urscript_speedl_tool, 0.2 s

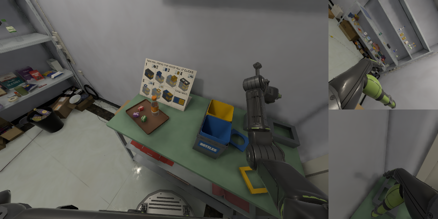R 542 412 486, 30 81 51, 94 -16 -30, 96, tips 15 -12 123, 23 105 124, 7 106 125, -10 40 67, -22 39 61. L -478 71 339, -12 3 99, 97 -23 12, 96, tips 15 12 123, 21 -106 124, 4 -106 125, -13 -107 122, -28 -104 102. Base. Head 3 47. Camera 643, 0 73 68, 100 0 0

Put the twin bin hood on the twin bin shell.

speedl(in_tool([-0.088, 0.097, 0.072, 0.01, -0.06, 0.18]), a=5) # right
rq_move(46) # right
set_thumb([0.000, 0.041, 0.004]) # right
set_index([0.000, -0.047, 0.002]) # right
set_middle([0.000, -0.041, 0.000]) # right
set_ring([0.000, 0.000, 0.000]) # right
set_little([0.000, 0.000, 0.000]) # right
speedl(in_tool([0.000, -0.002, 0.001, 0.00, 0.00, 0.00]), a=5) # left
rq_move(0) # left
set_thumb([0.000, 0.000, 0.000]) # left
set_index([0.000, 0.000, 0.000]) # left
set_middle([0.000, 0.000, 0.000]) # left
set_ring([0.000, 0.000, 0.000]) # left
set_little([0.000, 0.000, 0.000]) # left
set_base([0.000, 0.000, 0.00])
set_head([0.00, 0.00])
